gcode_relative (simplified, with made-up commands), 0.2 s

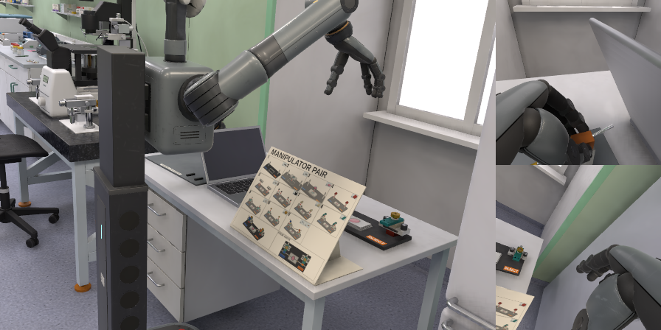R 339 -449 531, 0 0 -100, 98 -19 0, 96, tips 17 -13 122, 29 106 123, 6 107 125, -18 107 121. L 543 464 80, 13 -59 -80, -98 -21 0, 11, tips 17 -32 123, 25 -59 125, 6 -60 124, -13 -40 59. Base. Camera -463 -1395 715, 46 83 -31, 88 -47 7

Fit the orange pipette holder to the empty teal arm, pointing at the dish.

T2 G91 G1 X0.0 Y0.0 Z0.0 A0.0 B0.0 C0.0 S0.0
T2 M100 (ring) 0.0 -0.5 -1.0
